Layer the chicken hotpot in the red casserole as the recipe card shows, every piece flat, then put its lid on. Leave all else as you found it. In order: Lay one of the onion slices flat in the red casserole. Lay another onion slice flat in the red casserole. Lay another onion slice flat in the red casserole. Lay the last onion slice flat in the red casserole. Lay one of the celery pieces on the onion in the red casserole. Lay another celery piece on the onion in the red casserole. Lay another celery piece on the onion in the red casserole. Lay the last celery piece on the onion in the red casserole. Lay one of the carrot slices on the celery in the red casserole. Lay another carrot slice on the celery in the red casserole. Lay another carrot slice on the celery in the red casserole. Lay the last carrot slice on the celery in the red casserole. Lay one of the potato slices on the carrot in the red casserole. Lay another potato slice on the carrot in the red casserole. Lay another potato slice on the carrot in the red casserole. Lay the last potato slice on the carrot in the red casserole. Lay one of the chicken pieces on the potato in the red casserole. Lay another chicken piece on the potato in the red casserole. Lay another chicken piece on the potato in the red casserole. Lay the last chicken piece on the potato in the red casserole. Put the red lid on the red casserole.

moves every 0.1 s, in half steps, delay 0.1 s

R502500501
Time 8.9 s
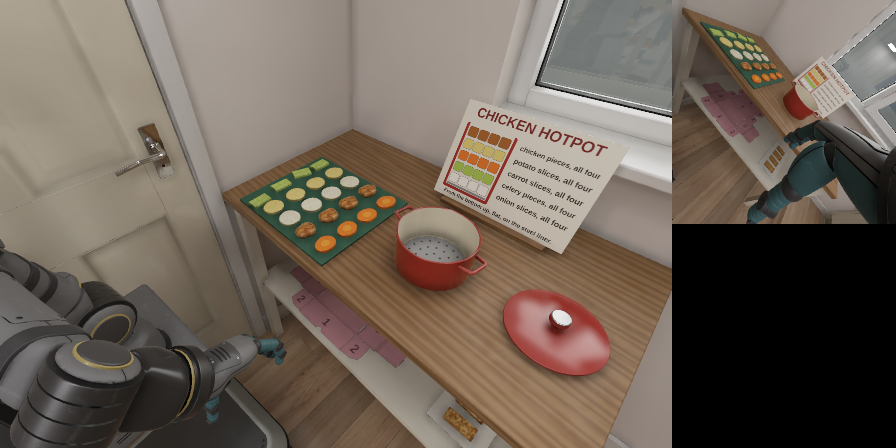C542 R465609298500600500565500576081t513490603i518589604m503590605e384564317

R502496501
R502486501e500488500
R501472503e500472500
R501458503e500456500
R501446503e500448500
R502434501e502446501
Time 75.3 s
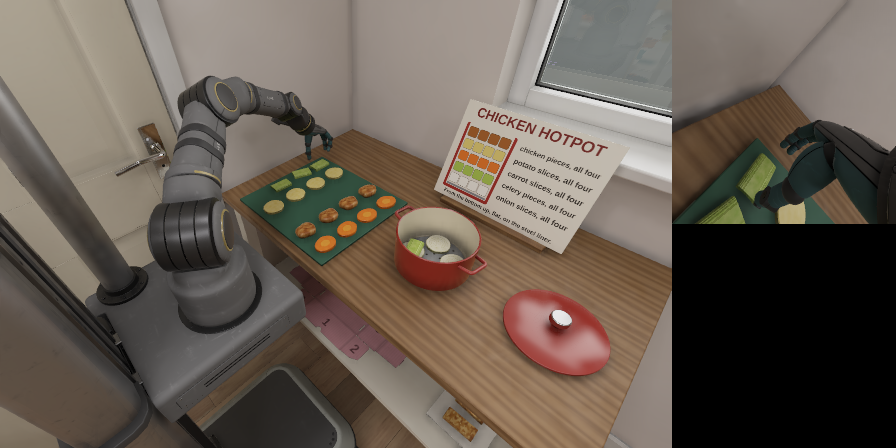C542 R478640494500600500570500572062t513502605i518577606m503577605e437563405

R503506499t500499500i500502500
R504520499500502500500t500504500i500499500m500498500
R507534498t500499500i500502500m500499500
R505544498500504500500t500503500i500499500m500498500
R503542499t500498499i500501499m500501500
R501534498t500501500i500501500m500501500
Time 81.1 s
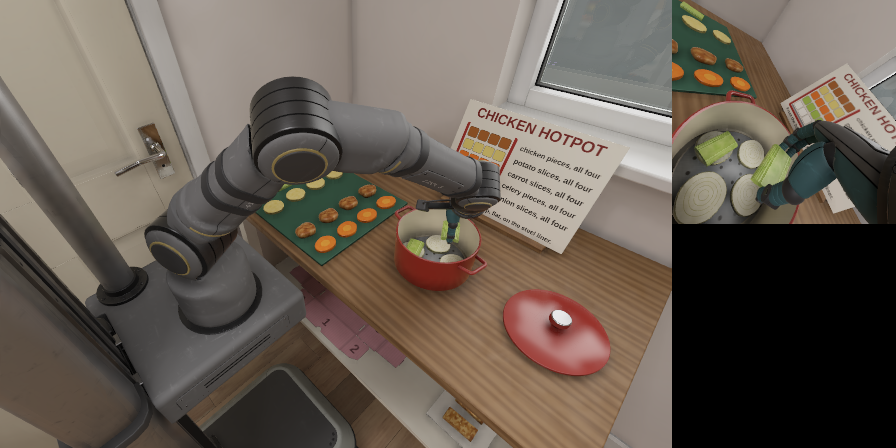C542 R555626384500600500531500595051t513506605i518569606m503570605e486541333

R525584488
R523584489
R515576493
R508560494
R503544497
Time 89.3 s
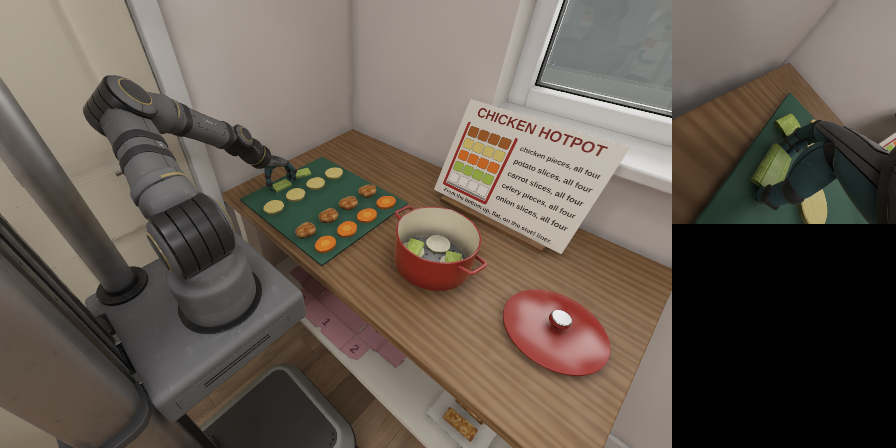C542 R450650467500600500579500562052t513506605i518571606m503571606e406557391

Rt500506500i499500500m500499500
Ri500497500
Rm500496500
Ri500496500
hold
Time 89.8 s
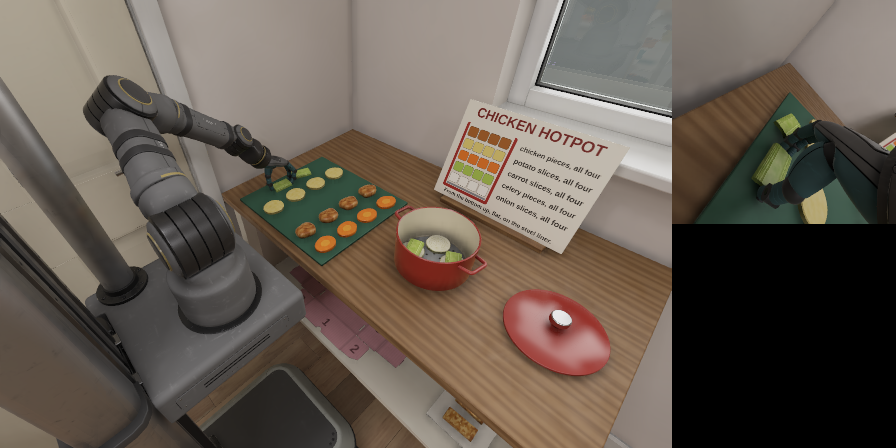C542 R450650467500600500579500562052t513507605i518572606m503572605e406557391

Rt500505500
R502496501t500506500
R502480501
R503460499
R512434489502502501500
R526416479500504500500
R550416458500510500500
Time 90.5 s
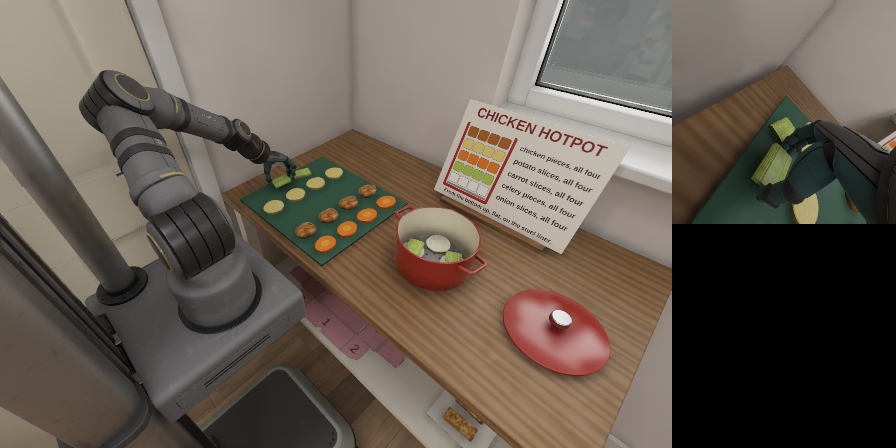C542 R450645467500600500579500562051t513507605i518571606m503571605e406553389

R572428442499518502500
R594450429500526500500
R605466426500530500500e520472484
R612476426498532499500e521480494
R616480427500532500500e527484501
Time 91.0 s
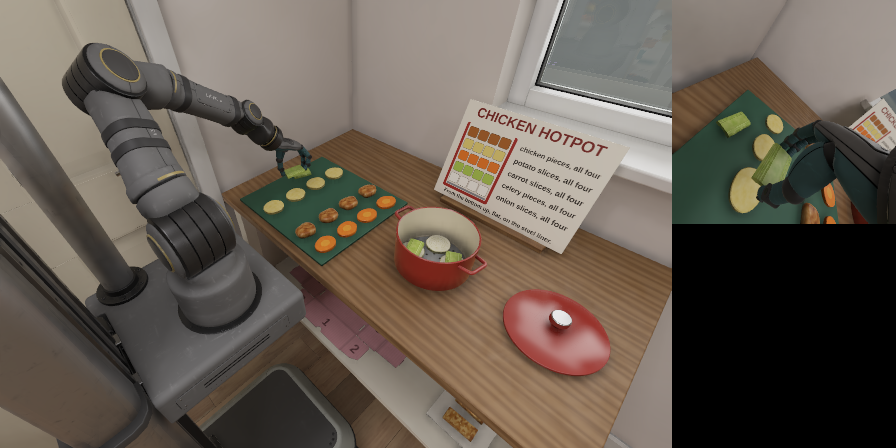C542 R465631455500600500586500551051t513507605i518571606m503571605e411542382

R618480426500534500500
R617482424500534500500
R613480422498534499500t499506500m500496500
R612482420498532499500
R609480415500532500500
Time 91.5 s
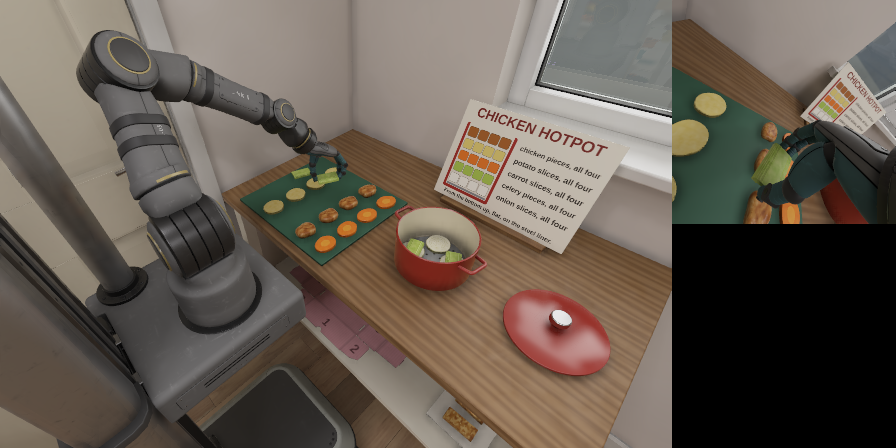C542 R490626439500600500596500528051t513507605i518571606m503571605e418539382

R604482411500534500500
R599480407500534500500
R596482404498534499500
R594480399500532500500
R592480396500532500500
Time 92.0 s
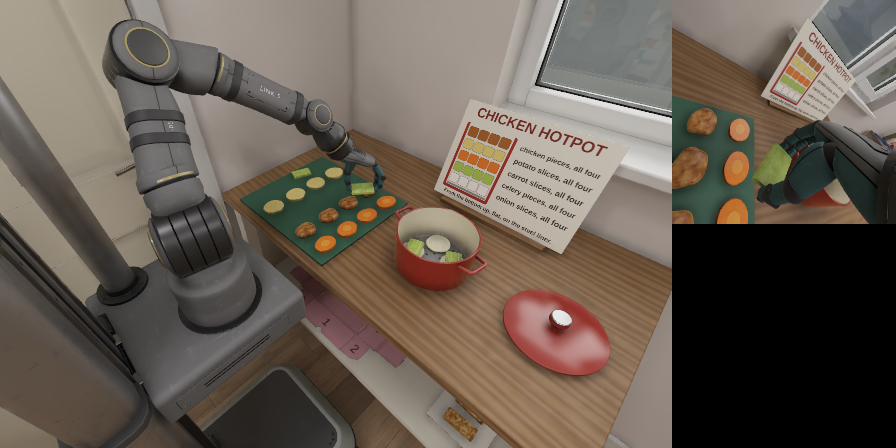C542 R512622420500600500600500504051t512507605i518571606m503571606e427536383

R589480395500534500500
R589482395498534499500
R590484398498532499500
R589488399500528500500
R588502410501522498500
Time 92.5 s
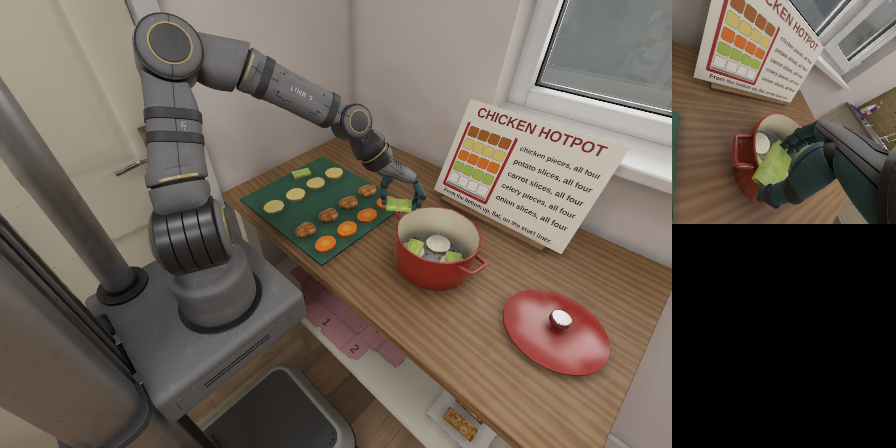C542 R531618398499600500598501479051t512507605i518571606m503571606e438534384

R580516421501514498500
R559534446
R536540468
R517530487500502500500
R506516496
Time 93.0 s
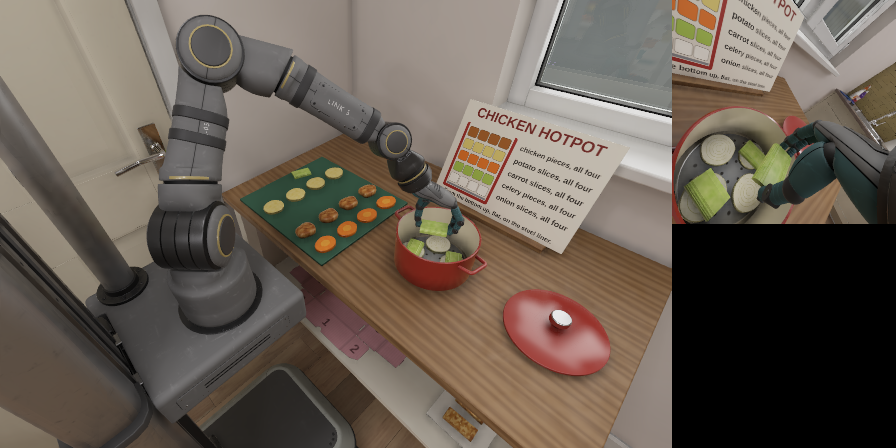C542 R546622383500600500595500469051t512507605i518571606m503571606e452536384

hold
hold
hold
R498522493
R493546485
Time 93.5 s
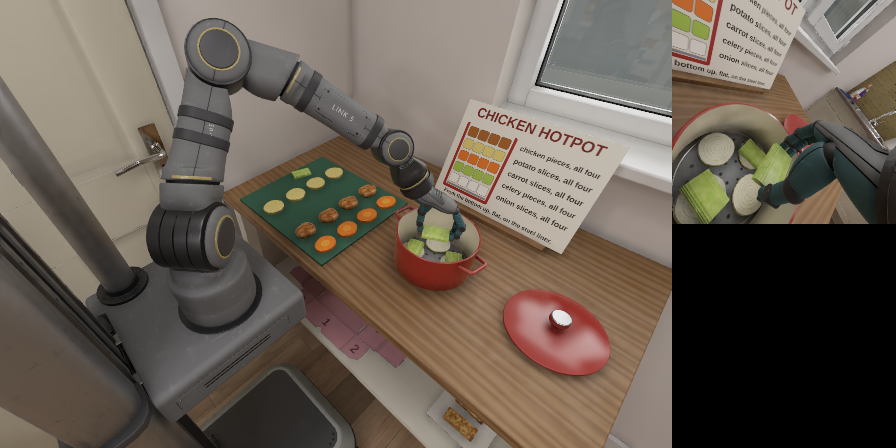C542 R546625382500600500595500468051t512507605i518571606m503571606e454537385

R489572477
R488582475
R489584477
R491576482
R495560490
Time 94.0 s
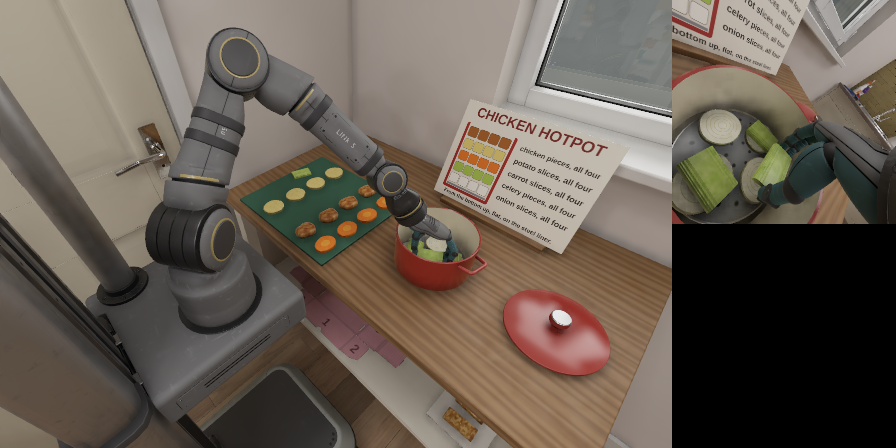C542 R544640378500600500595500468051t512507605i518571606m503571606e459540387

R498542495
R501524498
hold
hold
hold
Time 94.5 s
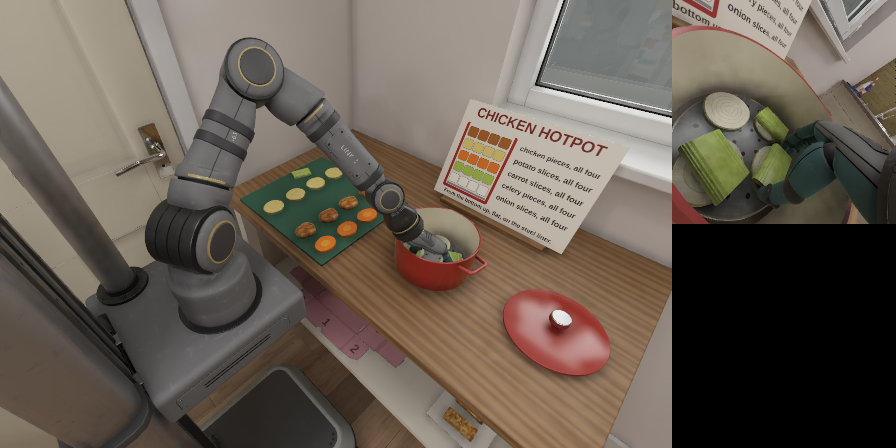C542 R544647377500600500595500468051t512507605i518571606m503571606e464544389

R500500500t500504500i500498500m500497500
Rt500501500i500499500m500499500
Rt500499500i500501500m500501500
Rt500499500i500502500
Rt500498500i500503500m500502500
Rt500498500i500503500m500503500
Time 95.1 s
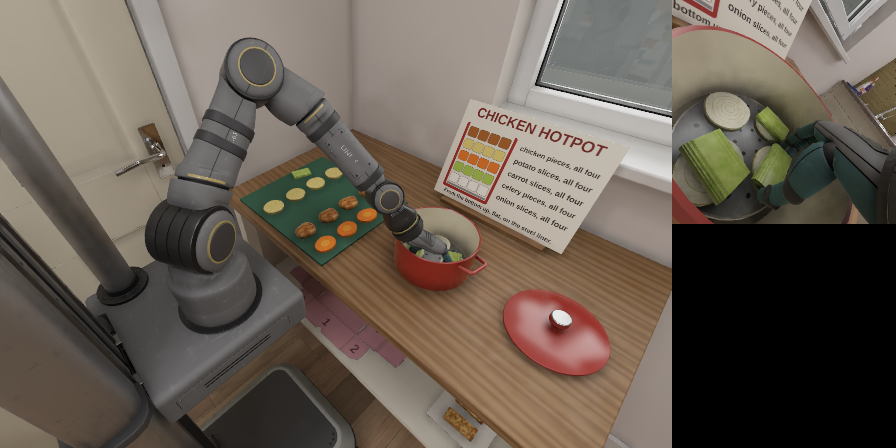C542 R544647377500600500595500468054t512506605i518572606m503572606e464544389

Rt500497500m500503500
Rt500498500m500503500
R502496501i500501500m500503500
R502480501t500499500i500502500
R503458503
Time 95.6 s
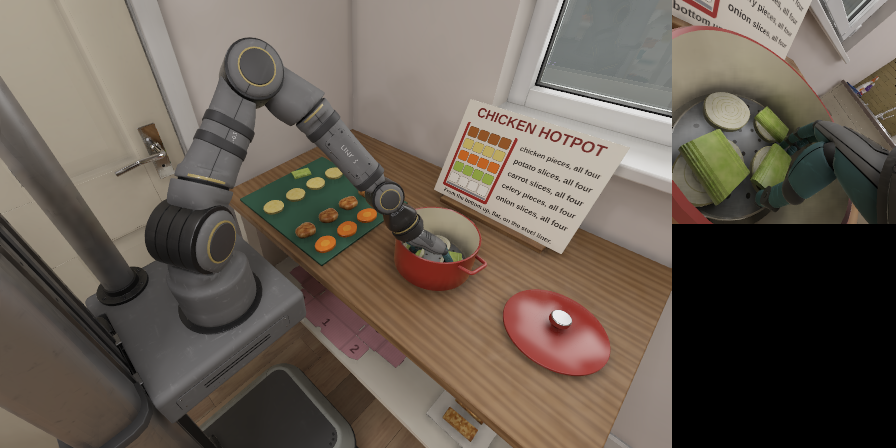C542 R544647377500600500595500468060t512503605i518575606m503576606e464544389

R505426510
R510400520
R513384530500498500500
R510386539498496499500
R492408554498492499500
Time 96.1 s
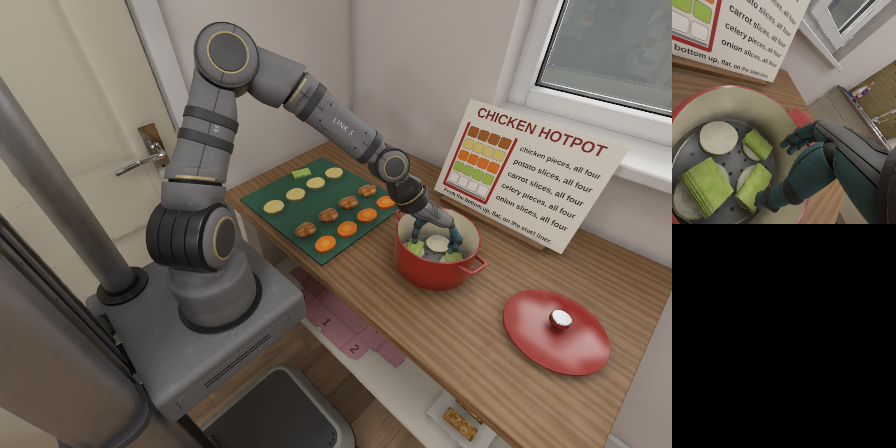C542 R545629381500600500595500469062t512503605i518577606m503577606e456538386

R471434573500488500500
R449468595500482500500
R436494607500478500500
R431512616500476500500
R428518619499474502500
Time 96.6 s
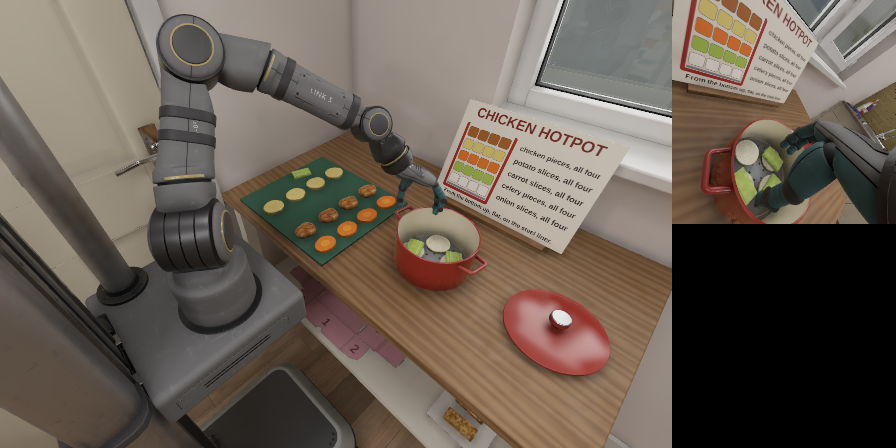C542 R537619399500600500598500480062t512503605i518577606m503577606e444535385

R428518619499474502500
R426518618500474500500
R424518618502474501500
R421518615502474501500
R416518611502474501500
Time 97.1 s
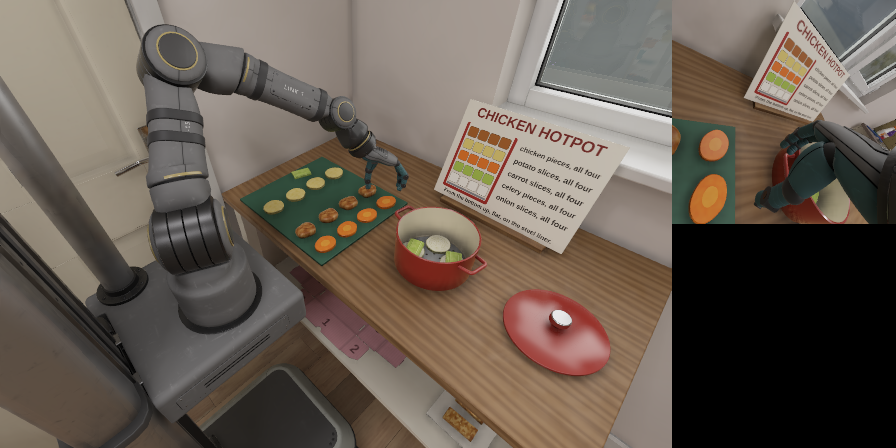C542 R521623424500600500600500499062t512503605i518577606m503577606e434539389

R413518606500474500500
R408518602500474500500
R406518601500474500500
R401518597501474503500
R400518595501474503500
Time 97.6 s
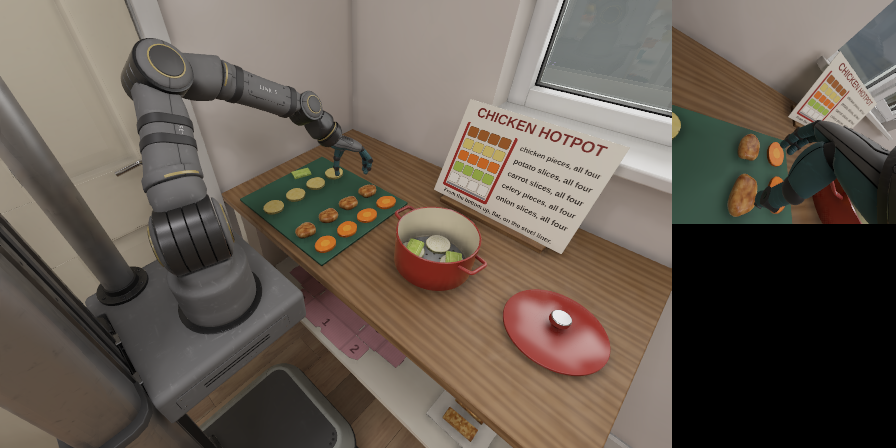C542 R501627447501600499598500518062t512503605i518577606m503577606e425544392

R399518592502474501500
R397518592500474500500
R397520592500476500500
R401522593500478500500
R408528591502482501500
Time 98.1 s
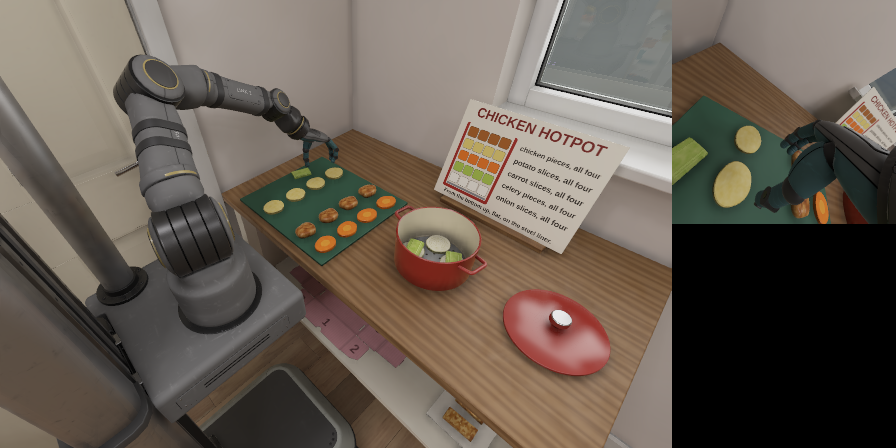C542 R479631467500600499593500536062t512503605i518577606m503577606e419550394

R420536585502486501500e487564532
R443542563e492560529
R464542543e496552524
R485530520
hold
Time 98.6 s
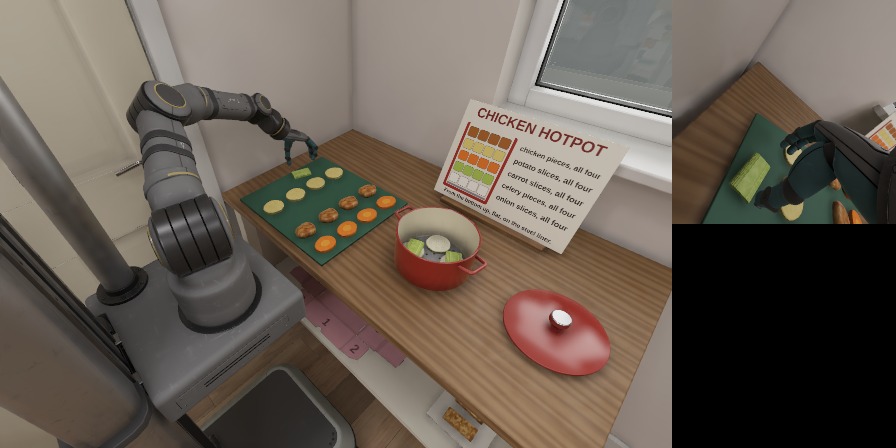C542 R465639482500600500590500543062t512503605i518577606m503577606e416562400

hold
hold
R503514499500502500500t500498500i500501500m501501500
R501530498500506500500
R501542498
